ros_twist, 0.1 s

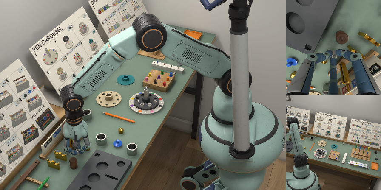R 488 272 41, 1 0 -100, 99 -15 1, 10, tips 0 -11 146, 13 7 146, -11 6 146. Base. Camera -34 1311 1187, 20 -77 -61, -97 -25 0

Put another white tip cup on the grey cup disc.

twist: {linear: {x: -0.009, y: -0.003, z: 0.207}, angular: {x: 0.00, y: 0.00, z: 0.00}}
gripper: {position: 0.000}
thumb: {thumb_x: 0.000, thumb_y: 0.000, thumb_z: 0.000}
index: {index_x: 0.000, index_y: 0.000, index_z: 0.000}
middle: {middle_x: 0.000, middle_y: 0.000, middle_z: 0.000}
cmd_vel: {linear: {x: 0.000, y: 0.000}, angular: {z: 0.00}}
